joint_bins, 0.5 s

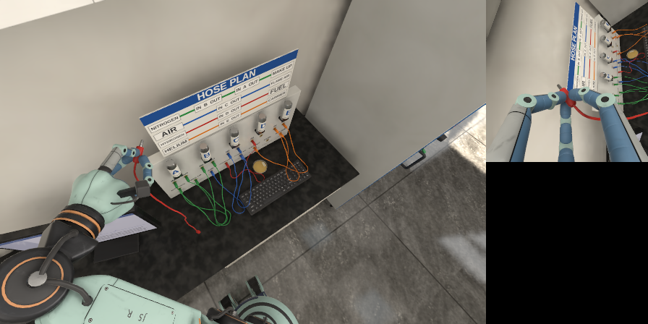R joints -37 5 37 -67 93 -130, 461 20 821, 70 -58 -41, -27 32 -91, 8, tips 0 -10 142, 12 4 144, -13 5 144. Torso joints 268. Base. Camera 164 -47 1216, 39 -26 -89, -53 -85 1

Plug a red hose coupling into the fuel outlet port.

125 136 109 119 128 126 0 128 128 128 127 128 128 129 128 128 128 128 128 128
